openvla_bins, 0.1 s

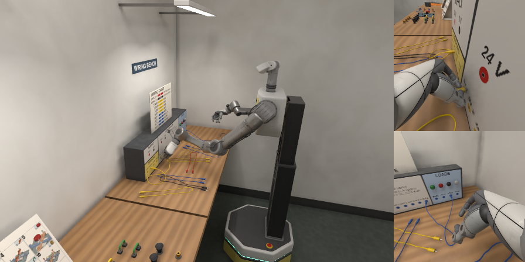R 162 -83 2235, -48 88 -8, -66 -30 70, 12, tips 16 31 122, 18 71 124, 7 47 80, -11 44 71. L -264 198 1856, -57 64 52, 18 -51 84, 0, tips 18 -39 122, 19 -60 123, 7 -49 68, -11 -47 60. Base. Camera 932, 2 -93 -37

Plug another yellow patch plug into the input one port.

125 133 121 128 115 123 31 128 128 128 128 128 128 128 128 128 128 128 128 130 128 128 128 128 128 0 127 134 130 127 122 130 128 128 128 128 128 128 128 128 128
